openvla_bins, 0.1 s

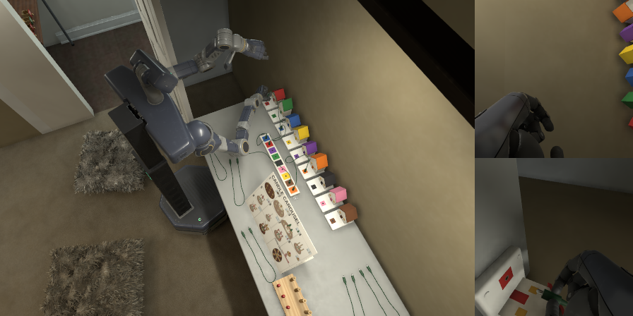R 200 -390 1878, 81 -2 58, -37 -79 49, 1, tips 18 35 106, 19 56 108, 7 45 63, -10 42 56, -22 42 51. L 101 -485 1417, 25 -21 95, -94 -30 18, 12, tips 18 -28 106, 18 -65 107, 7 -44 75, -10 -41 66, -21 -39 59. Base. Camera 1607, -3 -45 -89

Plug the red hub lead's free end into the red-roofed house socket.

129 133 138 128 128 128 1 128 128 128 128 128 128 128 128 128 128 128 128 128 128 128 128 128 128 128 128 128 32 128 128 128 128 128 128 128 128 128 128 128 128 128 128 128 128 128 128
